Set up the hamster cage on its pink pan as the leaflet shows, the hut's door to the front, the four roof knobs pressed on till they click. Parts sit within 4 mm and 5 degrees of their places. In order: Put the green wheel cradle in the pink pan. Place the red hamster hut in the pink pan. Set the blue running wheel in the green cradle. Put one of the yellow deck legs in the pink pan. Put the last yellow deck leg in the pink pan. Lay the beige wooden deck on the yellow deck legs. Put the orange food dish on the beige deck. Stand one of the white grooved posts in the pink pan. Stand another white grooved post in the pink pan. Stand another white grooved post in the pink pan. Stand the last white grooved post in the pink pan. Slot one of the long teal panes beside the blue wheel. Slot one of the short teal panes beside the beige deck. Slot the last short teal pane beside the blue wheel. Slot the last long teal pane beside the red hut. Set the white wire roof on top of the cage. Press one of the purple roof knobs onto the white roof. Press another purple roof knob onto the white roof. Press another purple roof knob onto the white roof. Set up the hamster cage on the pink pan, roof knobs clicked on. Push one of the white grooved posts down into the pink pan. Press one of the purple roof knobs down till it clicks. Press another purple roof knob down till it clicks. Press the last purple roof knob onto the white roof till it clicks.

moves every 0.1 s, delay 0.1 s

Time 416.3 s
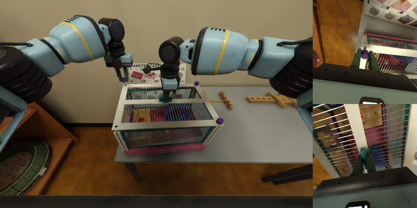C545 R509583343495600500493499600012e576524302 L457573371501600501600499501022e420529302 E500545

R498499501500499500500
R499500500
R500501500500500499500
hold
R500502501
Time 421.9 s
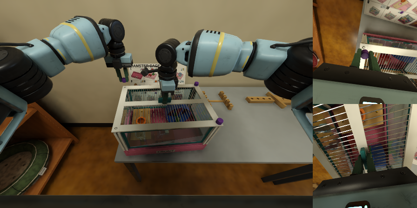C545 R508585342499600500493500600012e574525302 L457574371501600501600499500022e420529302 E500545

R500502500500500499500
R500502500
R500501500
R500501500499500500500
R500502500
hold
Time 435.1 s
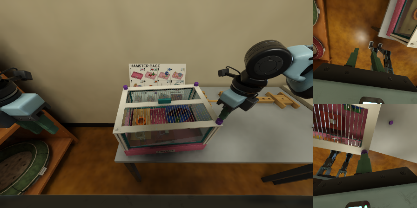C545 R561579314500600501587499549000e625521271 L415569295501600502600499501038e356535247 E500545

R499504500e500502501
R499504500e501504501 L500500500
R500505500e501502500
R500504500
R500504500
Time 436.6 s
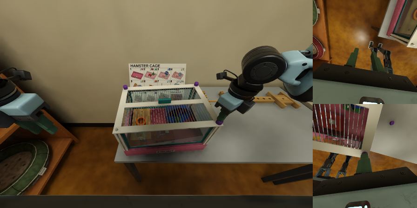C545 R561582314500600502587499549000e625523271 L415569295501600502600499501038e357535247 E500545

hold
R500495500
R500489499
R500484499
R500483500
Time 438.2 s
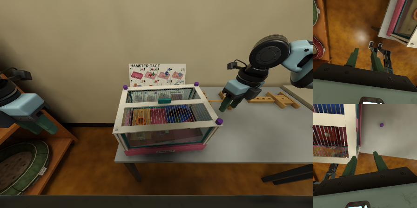C545 R575581329500600500595500530050e626524271 L415569295501600502600499501038e356535247 E500545

R529526533500513500500
R527531531500512500500
R525534529501511500500
R522539525501510499500
R519543522500508499500
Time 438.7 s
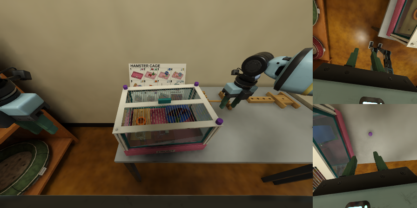C545 R589598345500600500600500509050e623532277 L415569294501600502600499501038e356535247 E500545

R515546517500507500500e492517511
R512549513501505500500e492518511
R508550509501503500500e492521510
R505550506501502500500e492524509
R502544503501502500500e492521508
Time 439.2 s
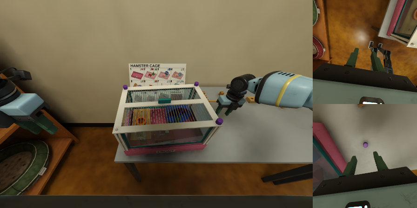C545 R596625351500600500600500500050e618543283 L415569295501600502600499501038e356535247 E500545

R500538500
R500526500
R500517500
R500508500
hold
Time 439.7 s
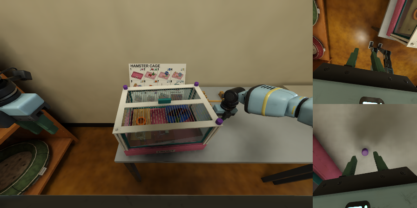C545 R596638352500600500600500499050e616550285 L415569295501600502600499501038e356535247 E500545

hold
hold
R500511500
R501522500
R500524500
R499518501
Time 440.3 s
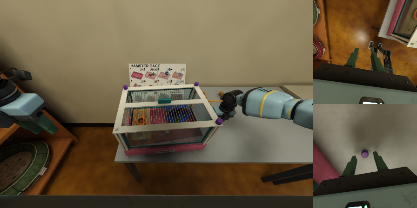C545 R596644351500600500600500499050e614554286 L415569295501600502600499501038e356535247 E500545

R500510500
hold
hold
R500500500500500500460
R500500500500500500460
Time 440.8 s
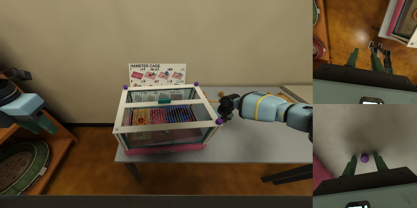C545 R596648352500600501600500499049e614556286 L415569295501600502600499501038e356535247 E500545

R500500500500500500460
R500500500500500500466
hold
hold
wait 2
R500494500
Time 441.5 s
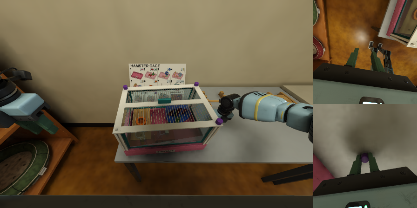C545 R596648352500600501600500499022e614556286 L415569295501600502600499501038e356535247 E500545

R500488500
R500486500e503489500
R500487499499500500500
R500492499
R500497500
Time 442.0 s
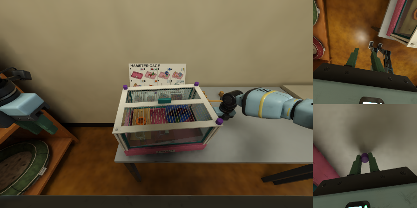C545 R596641351500600500600500500022e615551285 L415569294501600502600499501038e357535247 E500545

hold
hold
hold
Re502506497
Re503512495
Re503513495
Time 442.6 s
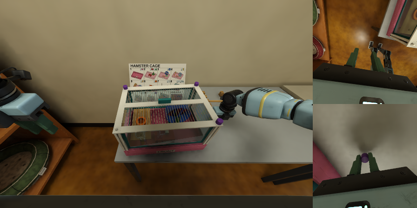C545 R596642351500600500600500500022e616554284 L415569295501600502600499501038e356535247 E500545

R500500501e503513495
Re502514495
Re502514494
R500500500501500500500e502513494
Re501513495
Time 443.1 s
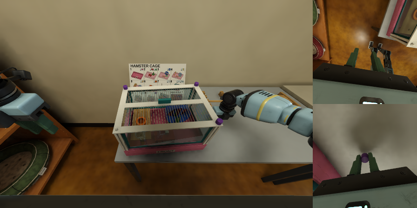C545 R596642351500600500600500499022e617562282 L415569295501600502600499501038e356535247 E500545

hold
R500500500
hold
hold
R500489500
R500477500
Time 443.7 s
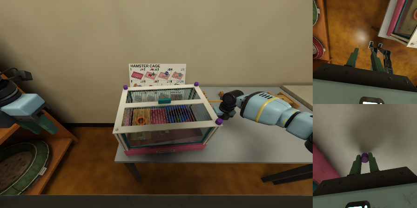C545 R596640351500600500600500499022e617563281 L415570295501600502600499501038e356535247 E500545

R500462501500499500500
R500452500
R500446500
R500445500
R500445500499499500500
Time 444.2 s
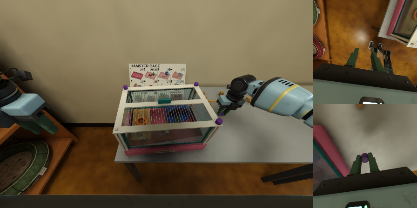C545 R596614352500600501600500500022e622553279 L415570295501600502600499501038e356535247 E500545

R500445501e502476500
R500445501
R499445500500499500500
R494446498
R486449495
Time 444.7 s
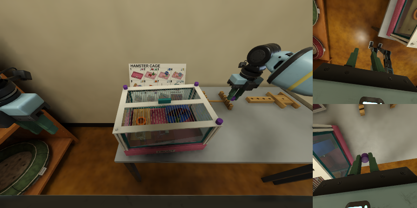C545 R595584351500600501600500502022e621541280 L415569295501600502600499501038e356535247 E500545

R472460491
R460473487499499500500e492487506
R452486484e491489507
R449494482e490494508
R448499481500499500500
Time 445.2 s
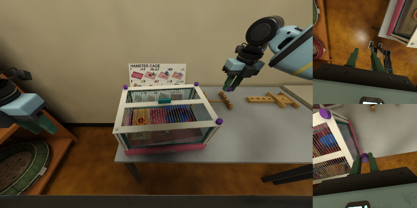C545 R573571344500600500600500503022e617535284 L415569295501600502600499501038e356535247 E500545

R448500482
R448501482
R448500482
R448500482
R448500482499499501500e472495517
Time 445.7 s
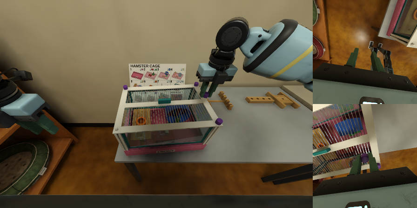C545 R544571334500600501600500503022e606535292 L415570295501600502600499501038e356535247 E500545

R447500481e470492516
R447500482500499500500e467495516
R448499482e465497515
R448500482e461496514
R447500482e459495512
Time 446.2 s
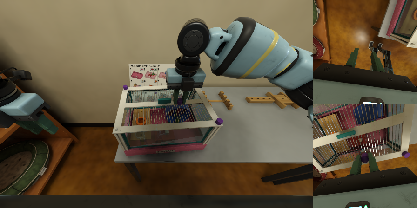C545 R515570324500600500600500505022e586531300 L415569295501600502600499501038e356535247 E500545

R448500482500499501500e457496510
R448500482e457495507
R448500482
R448500482500499500500
R448500482
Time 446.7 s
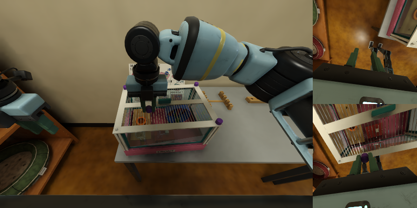C545 R486570314500600500600500506022e561529304 L415570295501600502600499501038e356535247 E500545

R447502482
R450505483
R460515486501499501500
R473525491
R486524496e489511499
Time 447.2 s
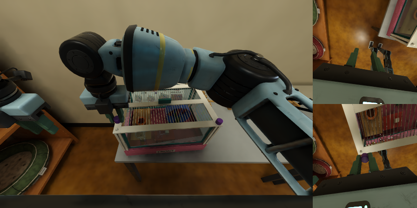C545 R462577306499600501600500507022e539532301 L415570295501600502600499501038e357535247 E500545

R495517498e497506500
R499508499
hold
hold
hold
R500501501
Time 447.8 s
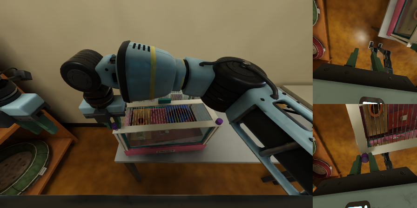C545 R461581306499600501600501507022e538533301 L415569295501600502600499501038e356535247 E500545

R500502501
R500504501499500499500
R500505501
R499505501
R500505500
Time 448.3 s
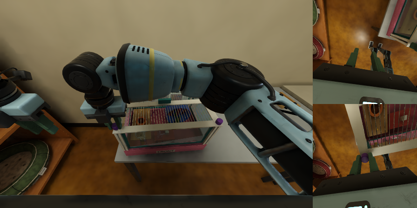C545 R461583306500600500600500507022e538534301 L415569295501600502600499501038e356535247 E500545

R500505500
R500505500
R500505500
R500505500
R500505500
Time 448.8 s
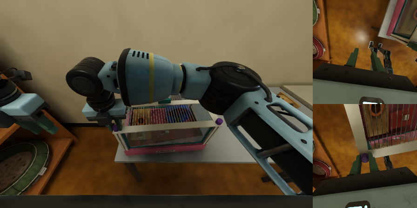C545 R461586306500600500600500507022e538536301 L415569295501600502600499501038e356535247 E500545

R500500500
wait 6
R500503500
R500506500
R501509500
R501511500
